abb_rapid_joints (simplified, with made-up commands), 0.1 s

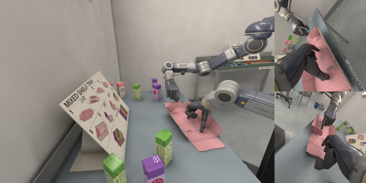R joints 36 59 -58 56 90 -89 -81, 547 -170 908, 0 12 -99, -4 99 12, 29, tips 16 17 107, 16 78 108, 6 44 74, -10 40 66, -21 39 59. L joints 37 49 -72 89 63 -66 -48, 511 49 894, 25 3 -97, -14 99 -1, 68, tips 16 11 122, 15 -101 125, 6 -43 74, -10 -40 67, -21 -39 60. Torso joints 602. Base. Camera 774 585 1293, 1 -93 -37, -100 2 -7
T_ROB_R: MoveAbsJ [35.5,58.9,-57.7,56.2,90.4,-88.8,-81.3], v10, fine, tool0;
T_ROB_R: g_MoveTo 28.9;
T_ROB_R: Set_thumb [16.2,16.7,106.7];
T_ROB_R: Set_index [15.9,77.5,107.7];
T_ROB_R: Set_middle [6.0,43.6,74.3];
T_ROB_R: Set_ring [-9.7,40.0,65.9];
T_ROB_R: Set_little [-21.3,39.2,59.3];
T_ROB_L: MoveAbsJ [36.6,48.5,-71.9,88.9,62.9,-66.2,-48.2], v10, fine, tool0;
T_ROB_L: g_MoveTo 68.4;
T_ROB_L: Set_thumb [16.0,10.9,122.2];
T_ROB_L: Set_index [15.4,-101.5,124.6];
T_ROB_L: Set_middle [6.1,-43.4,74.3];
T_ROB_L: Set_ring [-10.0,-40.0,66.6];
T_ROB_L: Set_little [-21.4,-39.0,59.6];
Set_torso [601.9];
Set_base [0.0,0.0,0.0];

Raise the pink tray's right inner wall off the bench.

T_ROB_R: MoveAbsJ [35.2,58.7,-57.7,55.3,90.2,-88.5,-82.0], v40, fine, tool0;
T_ROB_R: g_MoveTo 28.6;
T_ROB_R: Set_thumb [16.0,16.8,107.0];
T_ROB_R: Set_index [15.6,77.6,107.7];
T_ROB_R: Set_middle [6.1,43.6,74.4];
T_ROB_R: Set_ring [-9.8,40.0,65.9];
T_ROB_R: Set_little [-21.1,39.3,59.4];
T_ROB_L: MoveAbsJ [36.0,48.4,-72.7,87.4,62.3,-66.3,-48.5], v80, fine, tool0;
T_ROB_L: g_MoveTo 53.7;
T_ROB_L: Set_thumb [18.8,8.5,122.7];
T_ROB_L: Set_index [18.4,-92.2,127.1];
T_ROB_L: Set_middle [6.1,-43.7,74.4];
T_ROB_L: Set_ring [-10.1,-40.3,66.5];
T_ROB_L: Set_little [-21.0,-39.1,59.9];
Set_torso [601.0];
